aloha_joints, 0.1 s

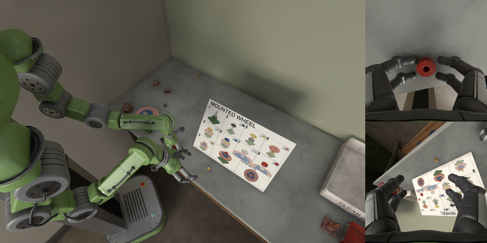R joints -6 -43 57 109 134 109 67, 454 -209 214, 54 -14 -83, 18 98 -5, 90, tips 19 -53 146, 18 53 146, -18 53 147, -18 -53 147. L joints -26 -14 58 43 33 -104 155, 442 19 2, 0 0 -100, 10 -99 0, 39, tips 19 27 130, 18 -28 131, -18 -28 131, -18 28 131. Torso joints 834. Base. Camera 365 -520 1017, 16 55 -82, 91 -40 -8
[-0.458, -0.246, 1.005, 0.747, 0.572, -1.823, 2.707, 0.31, 0.019, 0.027, 0.130, 0.018, -0.028, 0.131, -0.018, -0.028, 0.131, -0.018, 0.028, 0.131, -0.099, -0.752, 0.988, 1.894, 2.338, 1.904, 1.169, 0.71, 0.019, -0.053, 0.146, 0.018, 0.053, 0.146, -0.018, 0.053, 0.147, -0.018, -0.053, 0.147, 0.834, 0.000, 0.000, 0.000]

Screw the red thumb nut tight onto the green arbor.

[-0.459, -0.251, 1.003, 0.750, 0.568, -1.815, 2.703, 0.31, 0.019, 0.028, 0.130, 0.018, -0.028, 0.131, -0.018, -0.027, 0.131, -0.018, 0.028, 0.131, -0.099, -0.754, 0.988, 1.896, 2.338, 1.904, 1.168, 0.71, 0.019, -0.053, 0.146, 0.018, 0.054, 0.146, -0.018, 0.054, 0.146, -0.018, -0.053, 0.147, 0.834, 0.000, 0.000, 0.000]
